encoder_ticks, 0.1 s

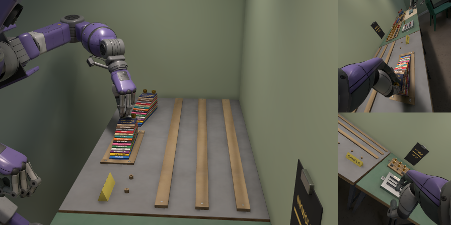R joints 131 117 -85 130 -94 67 -165, 348 -432 123, 0 0 -100, 100 0 0, 16, tips 17 25 107, 17 69 108, 6 44 74, -10 40 66. L joints 145 69 -115 124 98 -45 -5, 453 166 84, 1 -1 -100, -55 84 -1, 7, tips 16 -35 124, 24 -56 126, 7 -56 126, -10 -43 56. Torso joints 354. Base. Camera 706 -1086 558, -7 93 -35, 100 8 0
3540,3378,1081,3529,981,2811,166,16,17,25,107,17,69,108,6,44,74,-10,40,66,3700,2830,737,3456,3166,1533,1987,7,16,-35,124,24,-56,126,7,-56,126,-10,-43,56,354,0,0,2048

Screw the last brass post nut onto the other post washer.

3539,3378,1079,3529,980,2809,167,16,17,25,107,17,68,108,6,44,74,-10,40,66,3583,2791,857,3335,3391,1421,1577,0,14,-45,121,23,-52,124,6,-49,122,-10,-43,56,355,0,0,2048
